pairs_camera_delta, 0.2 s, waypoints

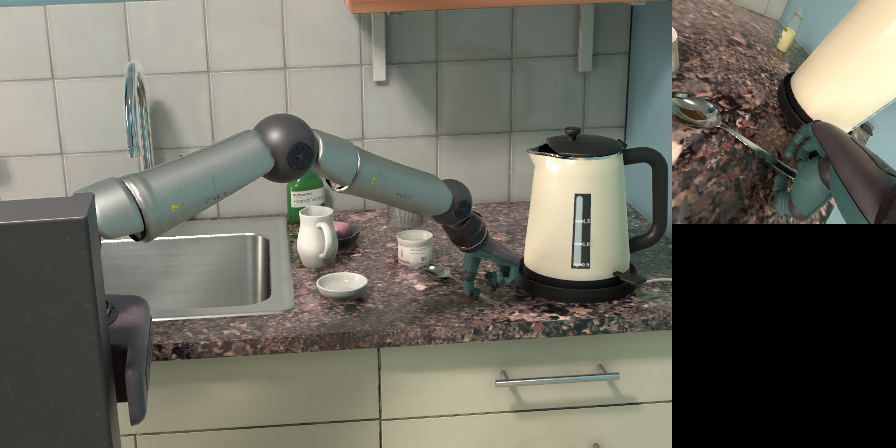R 265 127 1893, -2 93 38, 82 -21 54, 13, tips 18 27 107, 17 67 108, 6 43 74, -10 40 66, -22 39 60. Camera 920, -3 -95 -31

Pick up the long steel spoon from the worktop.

position x=+0 y=+9 z=+3 rotation rx=+0.0 ry=+0.0 rz=-0.1 grip=+1 thumb thumb_x=+0 thumb_y=+0 thumb_z=+0 index index_x=+0 index_y=+0 index_z=+0 middle middle_x=+0 middle_y=+0 middle_z=+0 little little_x=+0 little_y=-1 little_z=-1
